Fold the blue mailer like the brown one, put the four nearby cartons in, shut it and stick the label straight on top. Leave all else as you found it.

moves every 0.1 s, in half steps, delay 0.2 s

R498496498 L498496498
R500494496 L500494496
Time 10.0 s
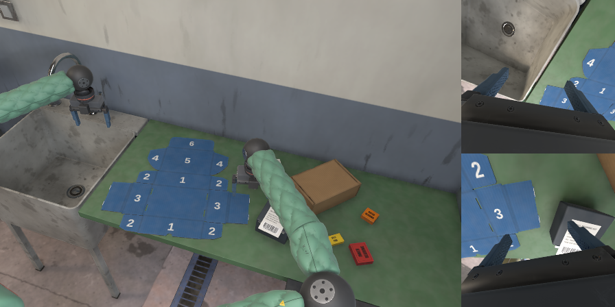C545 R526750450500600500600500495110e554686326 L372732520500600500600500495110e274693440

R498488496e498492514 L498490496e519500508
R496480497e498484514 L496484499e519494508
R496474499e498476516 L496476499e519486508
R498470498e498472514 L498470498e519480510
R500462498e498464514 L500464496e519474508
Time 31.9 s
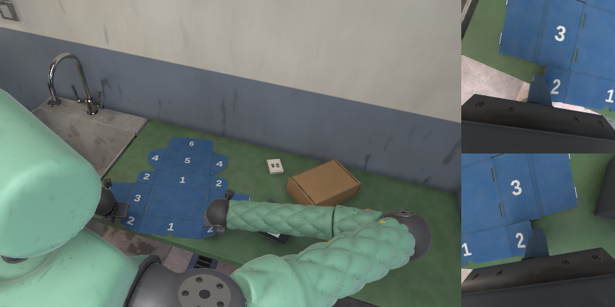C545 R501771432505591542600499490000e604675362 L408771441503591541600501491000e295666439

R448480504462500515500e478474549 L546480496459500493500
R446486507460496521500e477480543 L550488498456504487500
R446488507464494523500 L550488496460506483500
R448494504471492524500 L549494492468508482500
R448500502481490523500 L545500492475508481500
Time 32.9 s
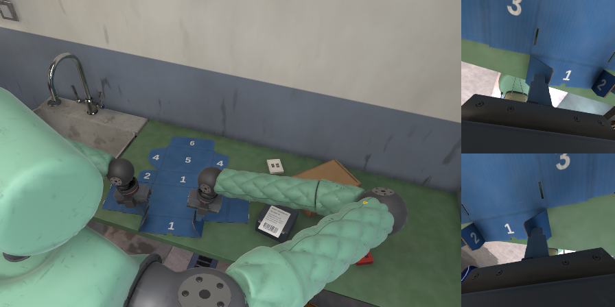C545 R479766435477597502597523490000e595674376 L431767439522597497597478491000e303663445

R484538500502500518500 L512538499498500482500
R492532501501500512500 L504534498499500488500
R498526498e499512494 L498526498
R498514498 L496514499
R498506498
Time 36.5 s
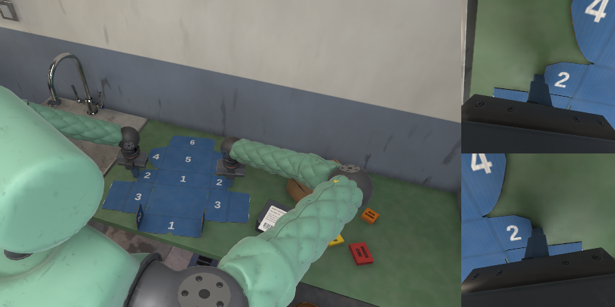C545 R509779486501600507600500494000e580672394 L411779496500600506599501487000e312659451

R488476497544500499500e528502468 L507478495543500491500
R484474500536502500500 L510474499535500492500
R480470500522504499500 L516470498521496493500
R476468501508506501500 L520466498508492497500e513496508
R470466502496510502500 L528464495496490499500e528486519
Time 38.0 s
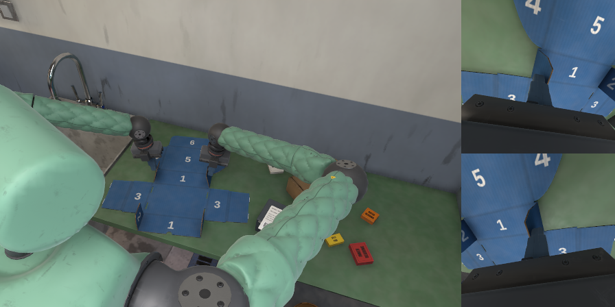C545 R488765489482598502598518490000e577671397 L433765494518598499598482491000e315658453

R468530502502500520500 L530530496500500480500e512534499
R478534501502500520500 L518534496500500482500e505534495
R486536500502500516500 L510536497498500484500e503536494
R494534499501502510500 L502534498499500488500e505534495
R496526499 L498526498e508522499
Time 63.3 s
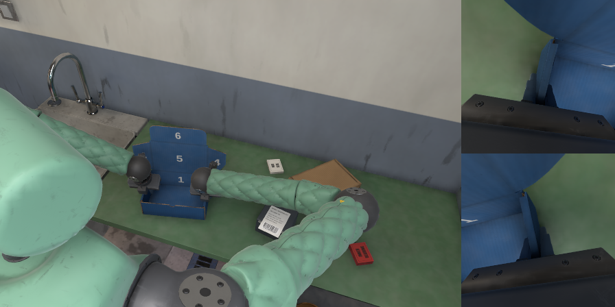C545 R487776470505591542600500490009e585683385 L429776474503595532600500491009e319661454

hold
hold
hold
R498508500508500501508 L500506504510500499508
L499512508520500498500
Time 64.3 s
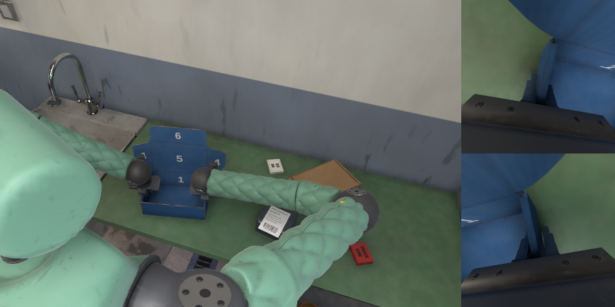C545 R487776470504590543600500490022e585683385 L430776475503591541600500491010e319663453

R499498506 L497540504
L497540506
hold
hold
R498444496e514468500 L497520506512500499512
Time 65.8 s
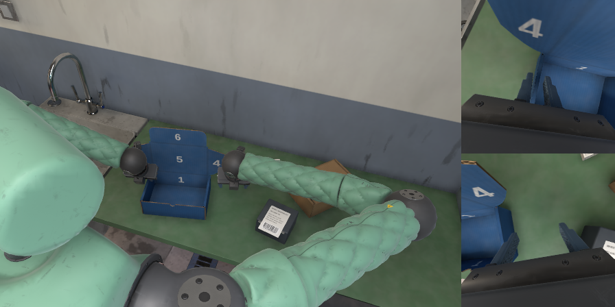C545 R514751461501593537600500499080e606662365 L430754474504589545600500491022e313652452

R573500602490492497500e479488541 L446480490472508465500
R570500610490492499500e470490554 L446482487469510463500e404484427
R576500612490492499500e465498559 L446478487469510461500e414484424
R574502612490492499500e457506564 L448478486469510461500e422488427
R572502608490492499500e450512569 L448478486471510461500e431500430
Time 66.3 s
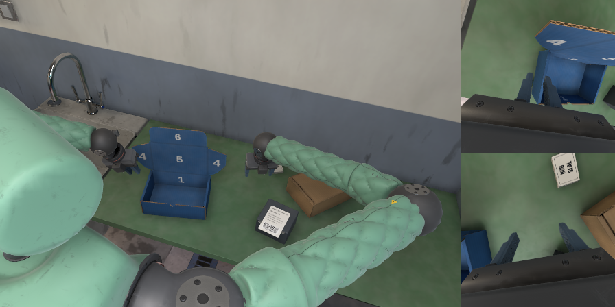C545 R537753482499596527600499507080e604658368 L418745471531592524595471487022e287646435

R570508610490492499500e439518578 L444476489471510461500e436522425
R563518599492492499500 L448478490472508465500e446536434
R538552564496496499500 L467486492481506476500e471532461
R518580528
R505562505 L500498496
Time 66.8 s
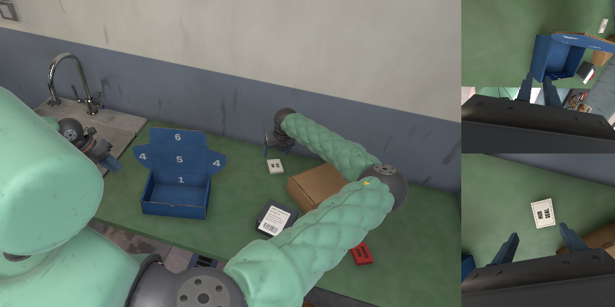C545 R556755510497598518599501514080e591661385 L405739468561579497579439492022e267648415

R500526498
R498500498
hold
hold
L498500498
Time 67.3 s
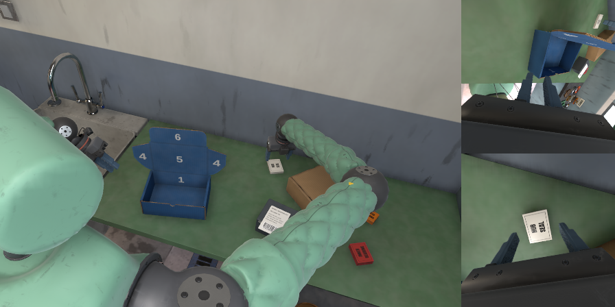C545 R559767514497598517599501515080e586668389 L404738468564576494576435493022e265650413

R496514497
R491544495500500498500
R491560493
R494550497e477528513
R496532497500500500497
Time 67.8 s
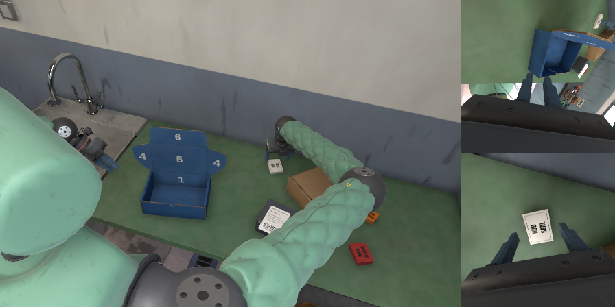C545 R558771514498598517599500515080e585670390 L404738467564576494576435493022e265650413

R496510499
hold
R498496498
hold
hold
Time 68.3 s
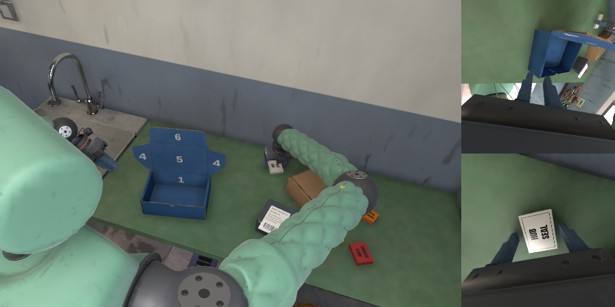C545 R558778514498599517599500515080e583674391 L404738467564576494576435493022e266650413

R498498498500500500497
hold
R498496498500500500497
hold
R498496498500500498497
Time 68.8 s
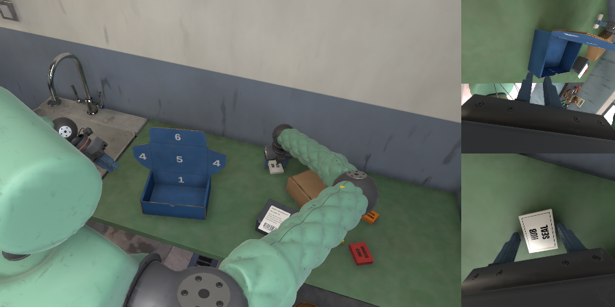C545 R558778514498599517599500515074e583674391 L404738468564576494576435493022e266650413

R498498498
R498498498500500500497
hold
R498496498500500500497
hold
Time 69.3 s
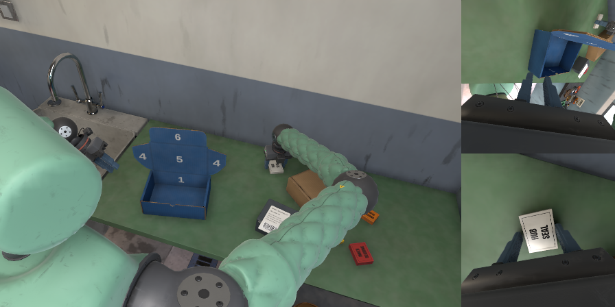C545 R558778514498599517599500515065e583674391 L404738468564576494576435493022e266650413

R498498498500500500497
R498498498
R498498498500500500497
hold
hold
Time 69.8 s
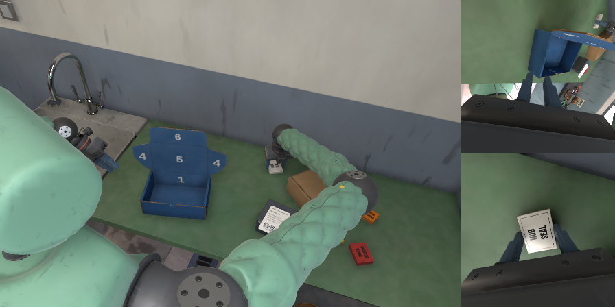C545 R558778514498599517599500515059e583674391 L404738467564576494576435493022e266650413

R498496498502500500497
hold
hold
hold
R496452499
R498406498e520452498
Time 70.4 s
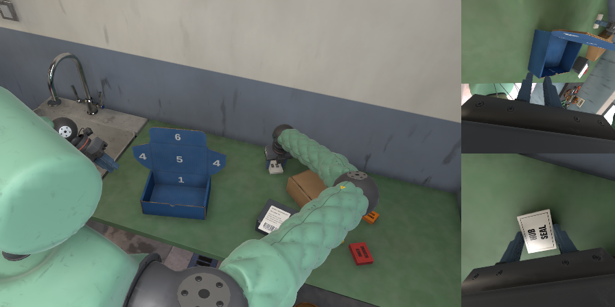C545 R558778514498598517599500515057e583674391 L404738467564576494576435493022e266650413

R498378498
R490388485
R466424452498504500500
R445458416498508500500e541468459
R430484392500510500500
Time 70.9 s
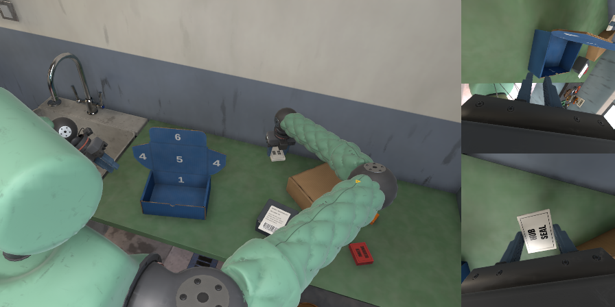C545 R556756512498598518599500515057e589663387 L404738467564576494576435493022e265650413

R428494386500510500500
R423498385498510500500e531496458
R424498388498510500500e526496463
R423500385500510500500e524500463
R422500387500508500500e520504467
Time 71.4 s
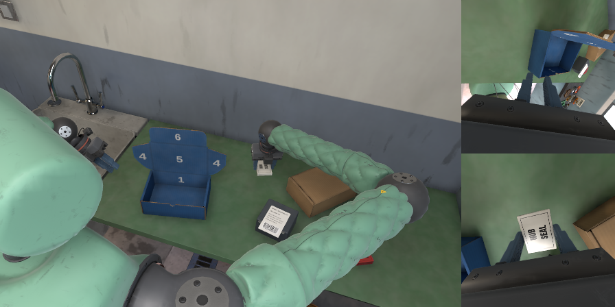C545 R539752484500598517600499506057e601657375 L404738467564576494576435493022e265650413

R411500402498508500500e507506489
R398500424498508500500e490510515
R381498466498506500500e466514551
R371498502500504500500e443520578
R364498521500504500500e430522589
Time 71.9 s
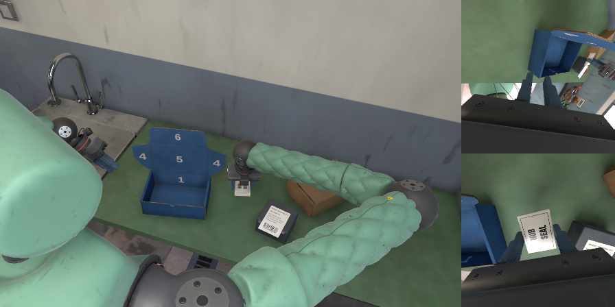C545 R516753460501598517600499498057e604657370 L404738467564576494576435493022e266650413

R366500521e424522588
R366498521500502502500e418520587
R366498521500504502500e410522586
R367498520500504500500e405522582
R367498520500502500500e403522576
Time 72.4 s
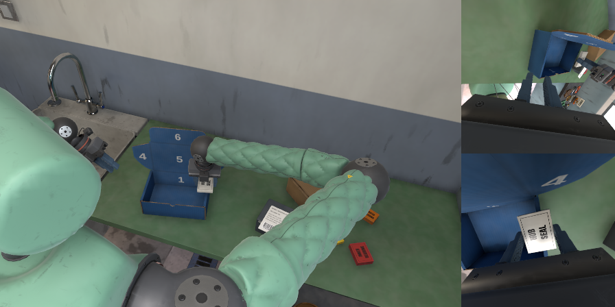C545 R482753465501599517600500495057e586662391 L404738468564576494576435493022e266650413

R366500523500502500500e396524573
R376510521500504500500e399528563
R408540519e417536545
R456570518e448546519
R488588516e466552504
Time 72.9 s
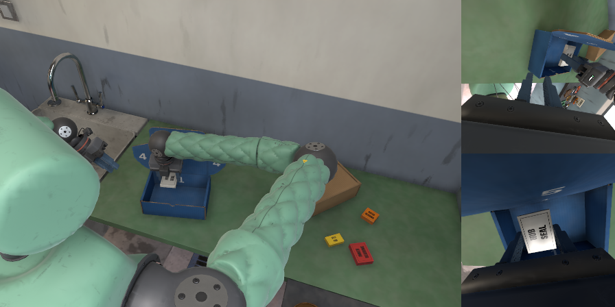C545 R448755471502599516600499492057e560668411 L403738468564576494576435493022e266650413

R499592512e475552497
R503568506e483540496
R502544500e493526495
R502522498e494514499
R500510498502500500511
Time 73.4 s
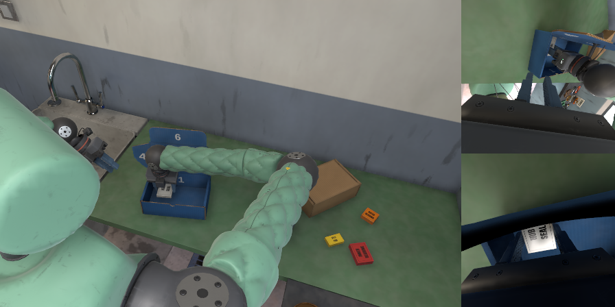C545 R445775474502599516600499492057e551680413 L403738468564576494576435493022e266650413

R500502498
hold
hold
hold
hold
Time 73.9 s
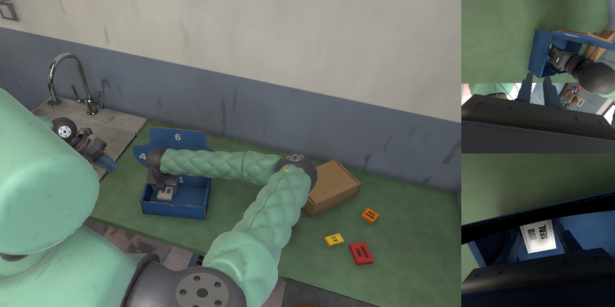C545 R445778474502598517600499492068e550681412 L403738468564576494576435493022e266650413

hold
hold
R502498500
hold
R502498498
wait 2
R499440494
R503386488500500500512e527440505
R520366479e546426496
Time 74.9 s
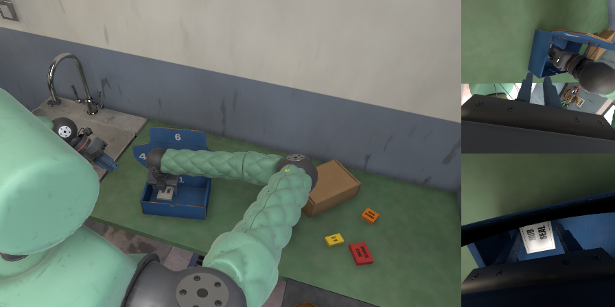C545 R446778474502598517600499492068e551681412 L403738468564576494576435493022e266650413

R544392468e562438480
R586430461500496500500e585452457
R617472453e607470432
R635496449498496500500e611484418
R637500449498494500500e608484410
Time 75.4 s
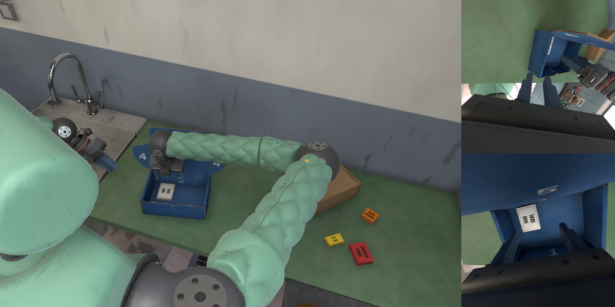C545 R455752469502598518600500493080e564666408 L403738468564576494576435493022e266650413

R635500451500494500500e601482405
R633500451500496498500e595480402
R633500449500496498500e590478396
R631500450500494500500e583480391
R631500452500494500500e579482386
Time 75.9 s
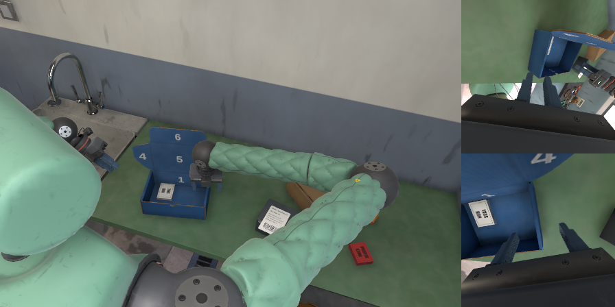C545 R490751456501598518600500497080e592661384 L404738467564576494576435493022e266650413

R631500452e569480387
R631502452498496498500e561478388
R631500450498494498500e554480384
R633500449500494498500e550482379
R629498452500496500500e540482384
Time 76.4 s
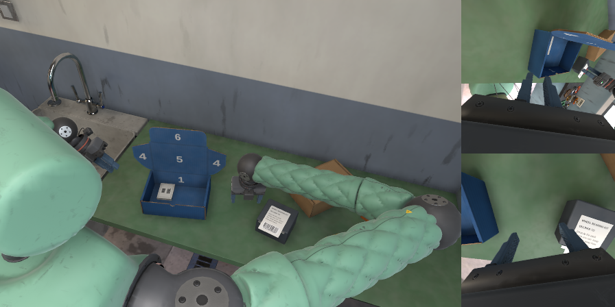C545 R525752444500598517600500501080e612655355 L404738467564576494576435493022e266650413

R631498452500496500500e532482387
R631500452500496500500e527484390
R629500452500496498500e521484395
R633498451500496498500
R631498452500494500500
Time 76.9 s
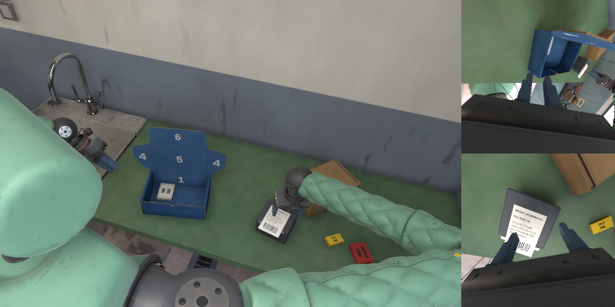C545 R560753431499598517600500506080e623650324 L404738467564576494576435493022e266650413

R631500452500494500500
R631498452500496498500
R633500451500496498500e501486427
R633502449500496500500
R621508455500496500500
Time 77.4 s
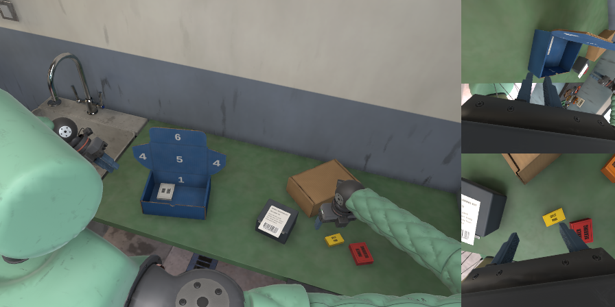C545 R595753419498598517599500511080e625648298 L404738467564576494576435493022e266650413

R592540464500496498500
R554564479
R521552489
R506520497
hold
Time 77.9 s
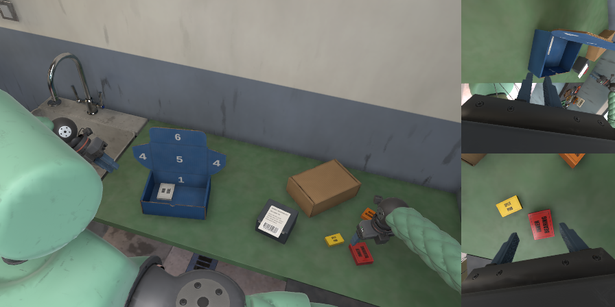C545 R623761409498598517599500515080e625648289 L404738467564576494576435493022e266650413

L496498497
hold
hold
R496496500
R494496501
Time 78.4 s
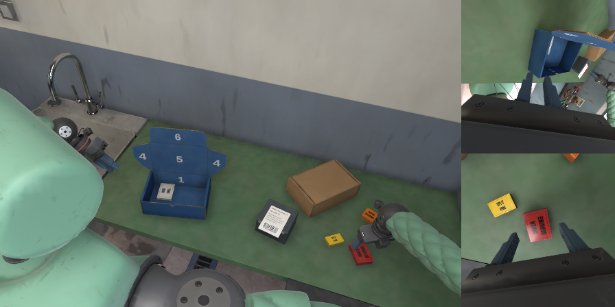C545 R624764409498599517599499514080e625648289 L404738467564576494576435493022e266650413

hold
hold
hold
R496522497
R494546497
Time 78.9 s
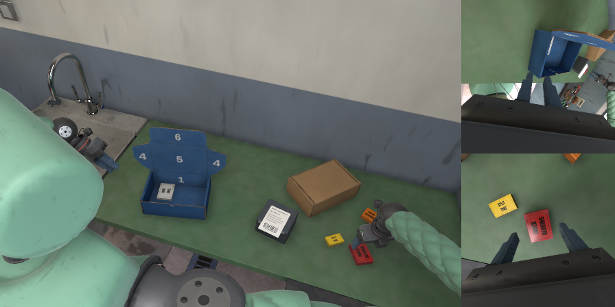C545 R623764409498599517599499514080e625648289 L404738467564576494576435493022e266650413

R494552497
R498542496e501506522
R498534496
R498528498500500500497
R498516498
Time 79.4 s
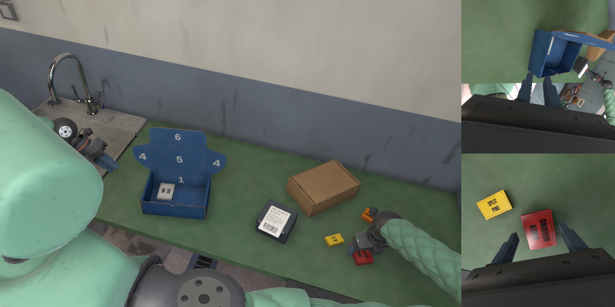C545 R623774408498599517599499514080e625651293 L404738468564576494576435493022e266650413

R498502498
R498496498500500500497
hold
R498496498500500500497
hold
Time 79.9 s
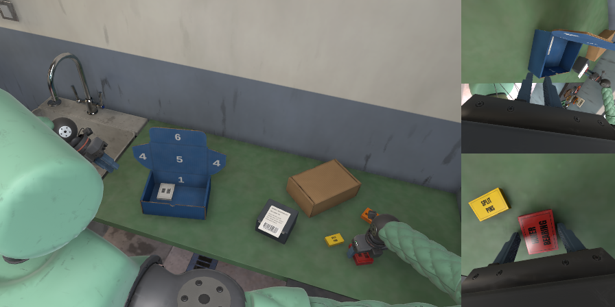C545 R623778408498599517599500514074e625652296 L404738467564576494576435493022e266650413

R498496498500500500497
hold
R498498500500500500497
hold
R496496499500500498497
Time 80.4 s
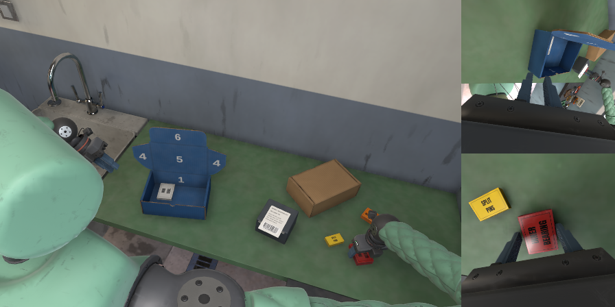C545 R623778408498599517599500515065e625652295 L404738467564576494576435493022e266650413

hold
R498496498502500500497
hold
R498498498500500500497
hold
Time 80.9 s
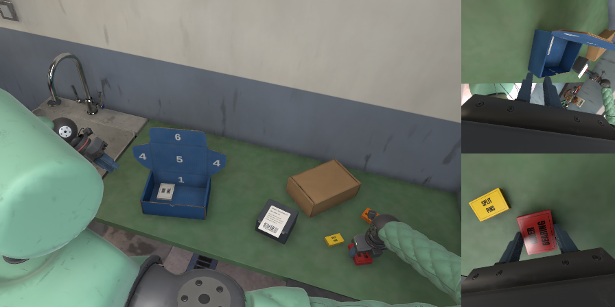C545 R623778408498598517599500514059e625652295 L404738467564576494576435493022e266650413

hold
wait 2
R498450498
R496404500
R492378503
R478384505
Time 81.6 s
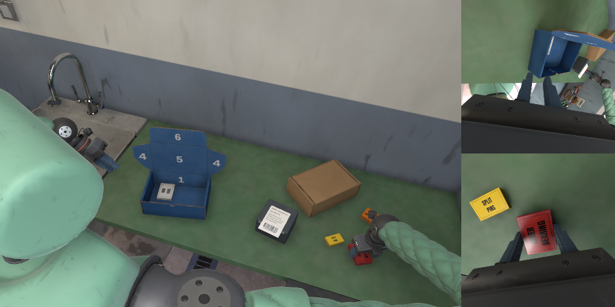C545 R623775408498599517599500515058e625651294 L404738468564576494576435493022e266650413

R438418522500502500500
R396460541500506500500e503496542
R370486554500506500500e504498568
R368494555500506500500
R369498548500506500500
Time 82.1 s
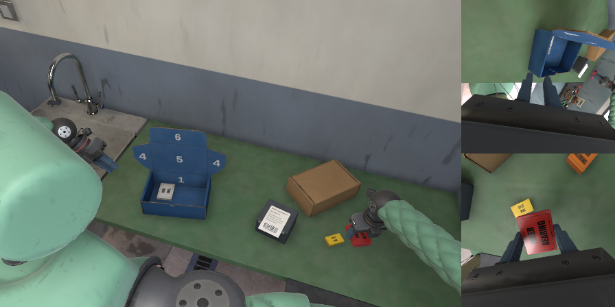C545 R611752413498598517599499513058e625647290 L403738467564576494576435493022e265650413

R371496546500506500500
R371494546500504500500e493512592
R365494551500504502500e489508604
R365496553500506502500e483512609
R369496552500506500500e477516612
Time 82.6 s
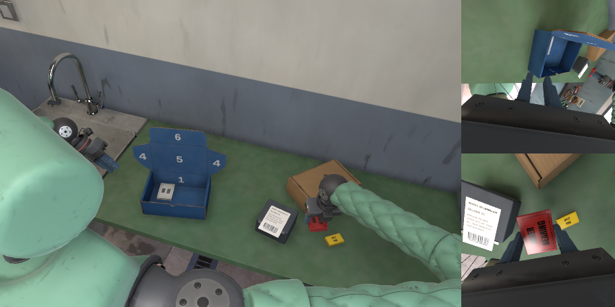C545 R578752426500599517600499507058e625649311 L404738467564576494576435493022e266650413

R369496550500504500500e472514614
R371496548502504500500e466516613
R369496548502506500500e460520614
R371496548500506500500e454518615
R367498549500504502500e444522618
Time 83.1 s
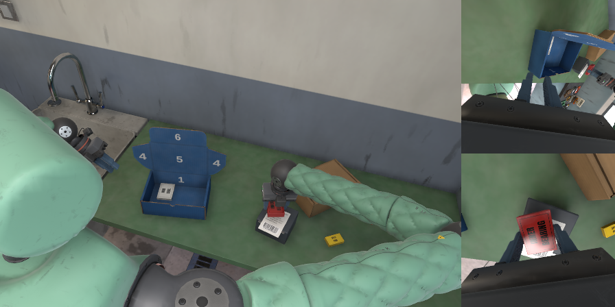C545 R544752440500599517600499503058e618652341 L404738468564576494576435493022e266650413

R369496550500504500500e436524617
R367496551500506500500e430524615
R369496550502506500500e423520612
R371496550502506500500e418520607
R369496550500504502500e414520601
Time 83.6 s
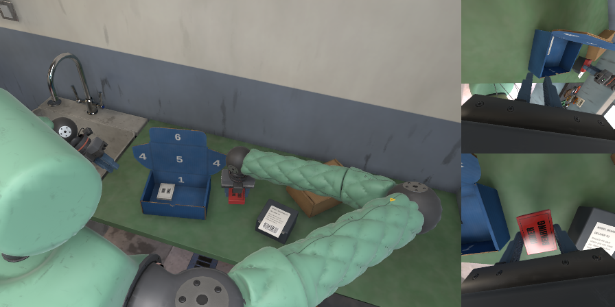C545 R510752453501599517600499497058e603658371 L404738468564576494576435493022e266650413

R369500550500504502500e405524598
R379510547500506500500e404528588
R408538540e418538567
R449566530502502500500e442546537
R481590523e462554517
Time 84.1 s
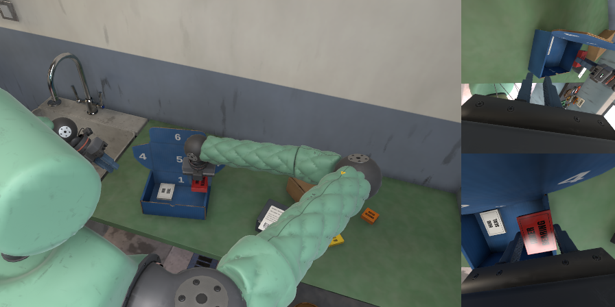C545 R477753467502599516600500493058e580663397 L404738467564576494576435493022e266650413

R498590516e471552508
R505570507e484540500
R502542502e490526499
R502522498
R500512498500500500511
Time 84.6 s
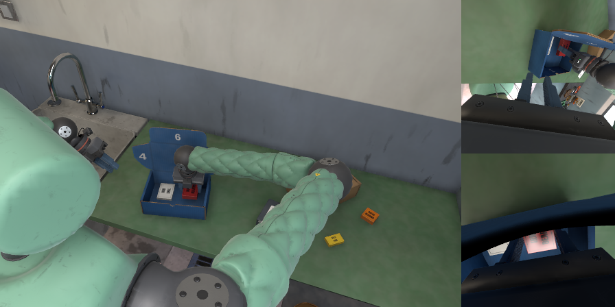C545 R470773473502599517600500492058e569675402 L403738468564576494576435493022e266650413

hold
hold
hold
hold
hold
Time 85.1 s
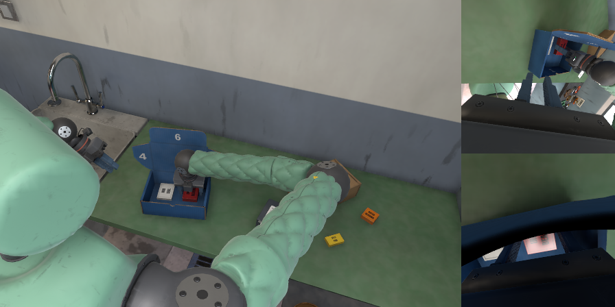C545 R470777473502599517600500492069e569677402 L403738467564576494576435493022e266650413

hold
R500498498
R502500498
R501500496
hold
R500498498
hold
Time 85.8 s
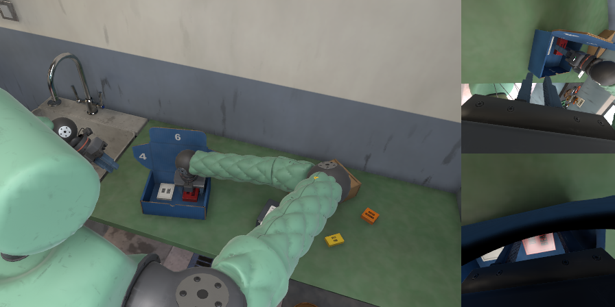C545 R471777473502599517600500492069e569677402 L403738467564576494576435493022e266650413

hold
R499442492
R502386486500500500514e526438499
R520366479502498500500e543426487
R542392469500496500500e557434469
R582438460498492500500e576454442
